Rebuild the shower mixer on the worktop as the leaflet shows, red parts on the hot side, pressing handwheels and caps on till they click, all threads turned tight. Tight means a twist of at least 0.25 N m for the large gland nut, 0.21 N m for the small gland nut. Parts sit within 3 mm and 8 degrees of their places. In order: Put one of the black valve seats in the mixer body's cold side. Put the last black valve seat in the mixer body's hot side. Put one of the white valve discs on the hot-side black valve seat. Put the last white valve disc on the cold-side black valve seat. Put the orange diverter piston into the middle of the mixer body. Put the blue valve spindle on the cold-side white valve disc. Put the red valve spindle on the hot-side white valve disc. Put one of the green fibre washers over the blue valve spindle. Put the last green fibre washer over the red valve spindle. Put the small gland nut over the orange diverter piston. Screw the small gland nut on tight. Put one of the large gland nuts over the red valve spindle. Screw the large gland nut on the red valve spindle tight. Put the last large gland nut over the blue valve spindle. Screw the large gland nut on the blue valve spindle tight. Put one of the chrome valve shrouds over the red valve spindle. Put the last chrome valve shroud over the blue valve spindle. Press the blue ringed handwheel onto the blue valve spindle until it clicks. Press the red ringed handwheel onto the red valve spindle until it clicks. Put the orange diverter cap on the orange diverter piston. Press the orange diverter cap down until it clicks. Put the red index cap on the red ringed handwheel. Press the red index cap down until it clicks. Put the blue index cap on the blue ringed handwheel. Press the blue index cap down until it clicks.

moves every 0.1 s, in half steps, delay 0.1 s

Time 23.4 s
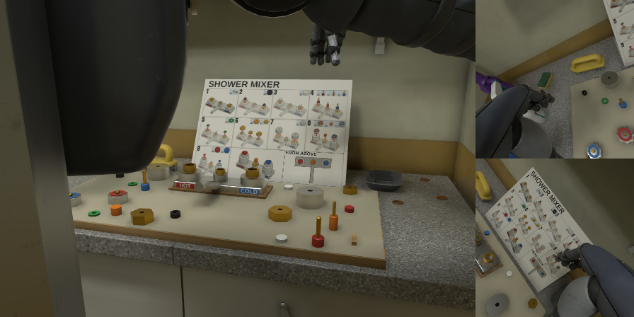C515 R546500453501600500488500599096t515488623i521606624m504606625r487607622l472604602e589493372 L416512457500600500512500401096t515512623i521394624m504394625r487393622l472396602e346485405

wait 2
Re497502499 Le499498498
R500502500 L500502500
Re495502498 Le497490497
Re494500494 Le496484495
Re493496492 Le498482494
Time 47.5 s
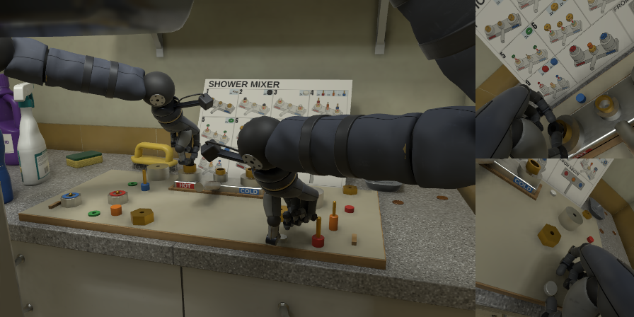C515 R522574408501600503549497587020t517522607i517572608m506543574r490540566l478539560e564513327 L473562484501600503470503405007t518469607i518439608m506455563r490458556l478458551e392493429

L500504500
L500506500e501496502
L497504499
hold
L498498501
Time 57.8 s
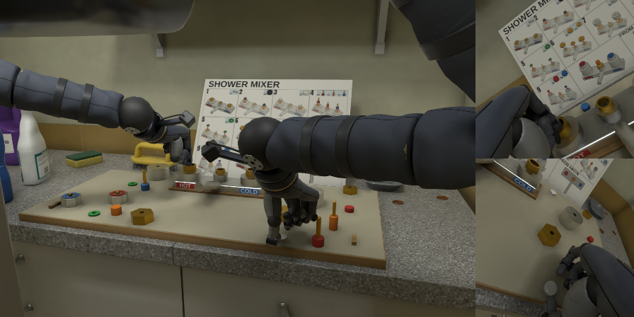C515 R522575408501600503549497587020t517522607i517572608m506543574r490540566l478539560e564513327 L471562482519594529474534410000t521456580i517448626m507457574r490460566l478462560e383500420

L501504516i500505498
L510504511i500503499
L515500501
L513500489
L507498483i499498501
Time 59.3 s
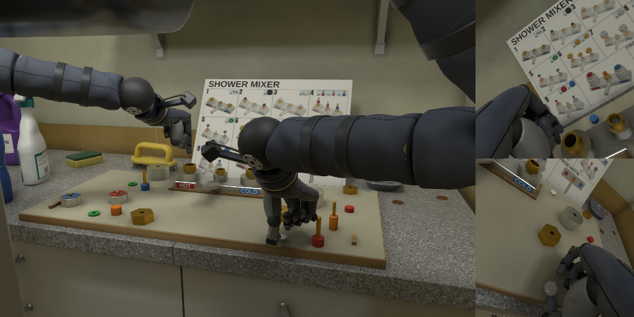C515 R522575408501600503549497587020t517522607i517572608m506543574r490540566l478539560e564513327 L472553484518594529474533409000t521456580i517452624m507457574r490460566l478462560e381496423

L500500500
Li500502499
Lt499500508i499493502m499500504
Lt498509529i500473505m499495522
Lt495533542i502457504m498473543
Lt495551532i504454498m499448543l501499500
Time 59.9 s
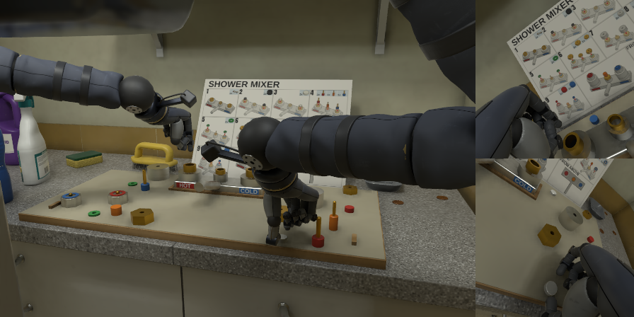C515 R522575408501600503549497587020t517522607i517572608m506543574r490540566l478539560e564513327 L472553484518594529474533409000t520459601i517435628m506455590r490460566l478462560e381496423

Lt497544513i506468495m499450525
Lt499526500i505484496m503465506
Lm502483500
Lt500504499
hold
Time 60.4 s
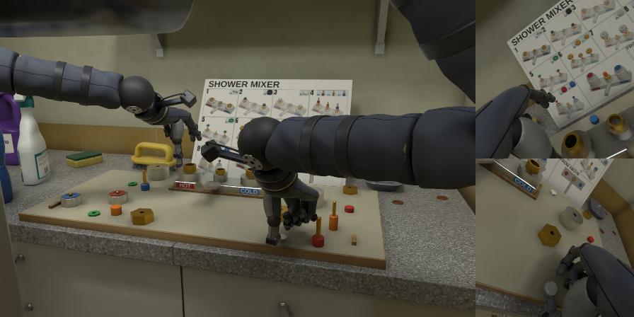C515 R522575408501600503549497587020t517522607i517572608m506543574r490540566l478539560e564513327 L472553484518594529474533409096t515511623i524394624m506395625r490460566l478461560e381496423

Rt500504500i500496500 L498500501t500497501i500507501m500505500
R500508500t500505500i500495500 L489500499499500503500t500489501i500515501m500512500
R500516500i500495500 L480498496497498503500t500489501i500514501m500512500
R499512498t501502500i501495500 L467496496494498502500t499488500i500512500m500512500
Rt501501500i501495500 L454496495491498503500t499489500i500511500m500512500e466478501
R500500500t501502500i501495500 L445496493491498505500t500488500i500511500m500512500e460472501
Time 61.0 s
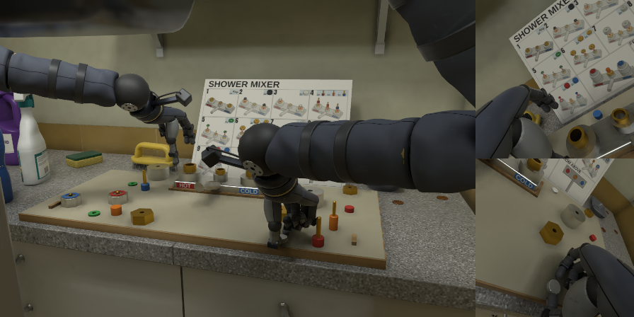C515 R522577408501600503549497587012t517527607i517566608m506543574r490540566l478539560e564514327 L468552483517595527474531408075t515499625i524411626m506407625r490460566l479461560e378495423

Rt500503500i500495500 L442496492491498505500t500488500i500505500m500512500
Rt500504500i500495500 L441498493489498506500t500490500i500505500m500505500
R500500500t500500499i500499499 L439496495489498506500t500497500i500504500m500505500
Rt500502498i501497498m500500499r500500499l501500499 L441496495491498505500t500497500
Rt500505497i501495496m500500497r500500497l501500497 L441496493491498505500l500500499
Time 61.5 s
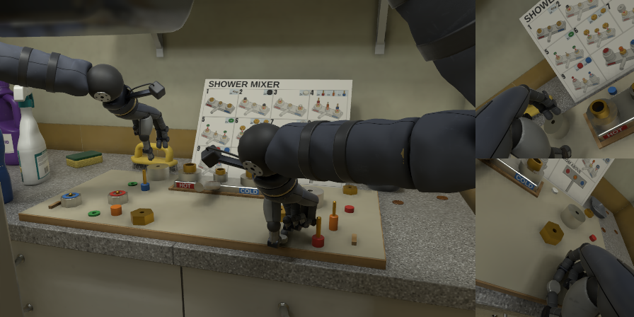C515 R522577409501600503549497587008t518529607i518561609m506543574r490540566l478539560e564514327 L452552481511598519475521406046t515484625i524423626m506422625r490460566l479461560e366488421

L441498493490498508500
R500498500i501494497m500500497r500500497l501500497 L441496493489496506500e463468491
R500490500499498498500m500500497r500500497 L441496493491496505500l501500500e465466491
R499478503499496498500m500500497l501500498 L439496495491498505500
R494462508500490500500m500500497r500500497l500500498 L439498493489498506500
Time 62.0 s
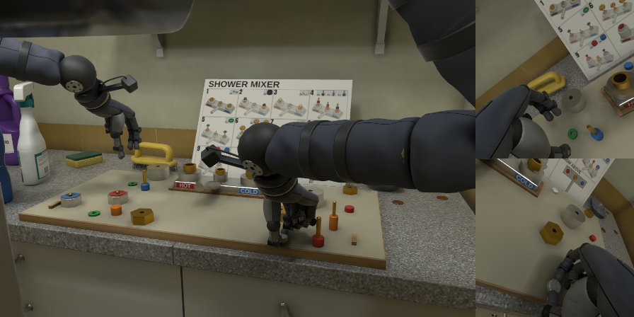C515 R522576408502600503548497588007t518531606i518562608m506543570r490540562l479539556e564514327 L435551479506599510477512403043t515482625i523424626m506424625r490460566l479461559e356481418

R487450519500484500500 L441500493489498506500
R474452543500482500500m500500497r500501497l500501498 L451506493491498505500
R459462567500482500500 L461512496491498505500
R449474581500484500500e471520575 L477516500493498504500
R444482584500484500500m500501498r499501499l500501499 L490514501
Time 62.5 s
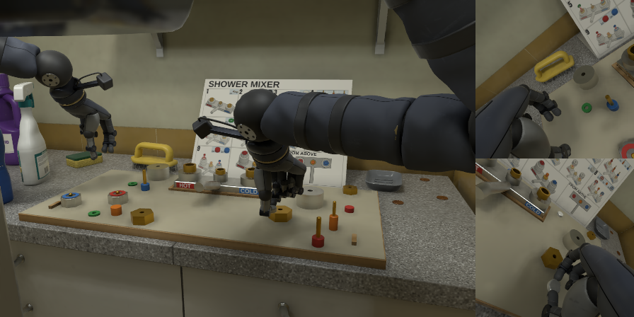C515 R515564420502600503534497594007t518531606i518562608m506543565r490540558l479540553e562515340 L420552477500600501478501402043t515482625i523424626m506424625r490460566l479461559e349475414

R444486584501482502500 L498510501
R446486584501482502500
R446486584500482500500m500501499r500501499l500501499
R446486584502482499500
R446486584503482501500e461490577
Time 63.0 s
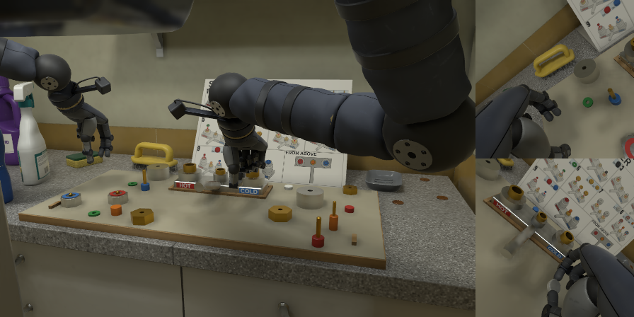C515 R501561441501600503520497598007t518531606i518562608m506545563r490541557l478541552e553517357 L419554477500600500479500402043t515482625i523424626m506424625r490460566l479461559e349475414

R446486584501484502500e459484577
R446484584500484500500
R446486582500482500500
R446486582501482502500
R446486584503482501500
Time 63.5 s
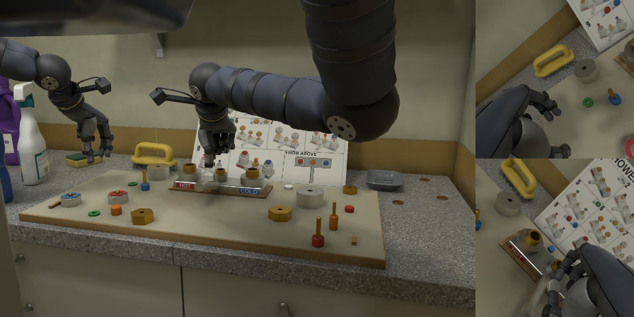C515 R486557464501600503503497600008t518531606i518562608m506545563r490542556l478542551e540513378 L419554477500600500479500402043t515482625i523424626m506424625r490460566l479461559e349475414

R451494578503482501500
R457506565502484499500
R472520543500484500500
R487530523501484502500
R499526509503488501500
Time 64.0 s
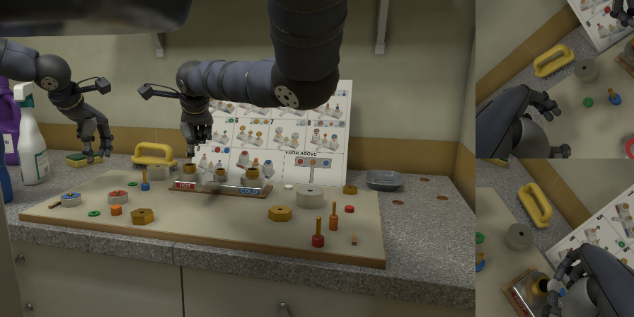C515 R474558483500600503487497599008t518531606i518562608m506545563r490542556l478542551e526505393 L419554477500600500479500402043t515482625i523424626m506424625r490460566l479461559e349475414

R501514502
R501506497
R499502498
hold
hold
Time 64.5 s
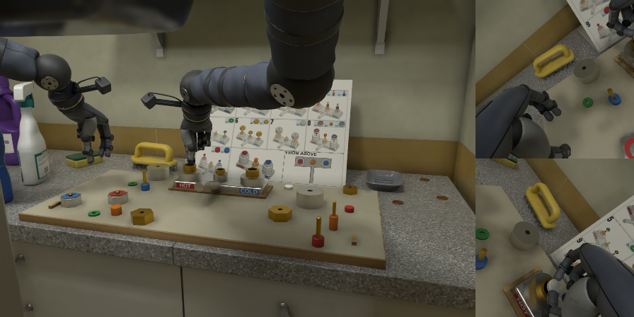C515 R473561484500600504482496598008t518531606i518562608m506545563r490542556l478542551e525505393 L419554477500600500478500402043t515482625i523424626m506424625r490460566l479461559e349475414

R500502500
R500504500498498501500
R500504500
R500504500
hold
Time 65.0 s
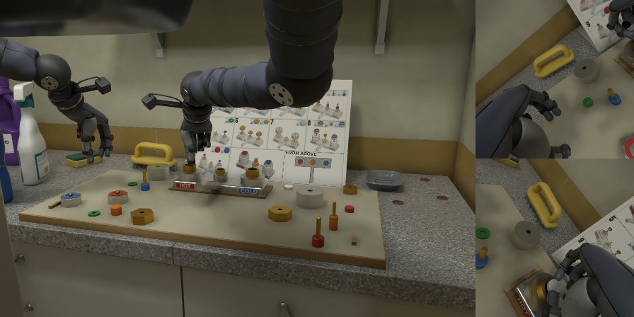C515 R473562484499600503481497598008t518531606i518562608m506545563r490542556l478542551e525504394 L419554477500600500479500402043t515482625i523424626m506424625r490460566l479461559e349475414

hold
hold
R502498499
R502496499
R502498499
R500502500
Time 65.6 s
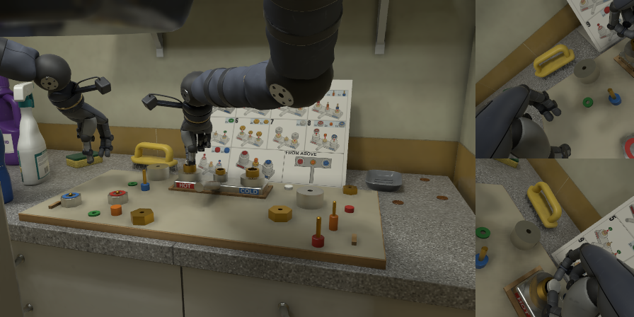C515 R473562484499600503481497598008t518531606i518562608m506545563r490542556l478542551e525505393 L419554477500600500479500402043t515482625i523424626m506424625r490460566l479461559e349475414

hold
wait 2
R499498498
R499496498
R502498499
R500502500
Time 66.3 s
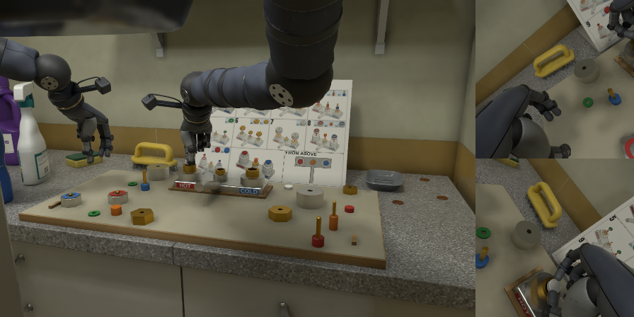C515 R473562484499600503481497598008t518531606i518562608m506545563r490542556l478542551e525505393 L419554477500600500479500402043t515482625i523424626m506424625r490460566l479461559e349475414

hold
R500502500
hold
hold
hold
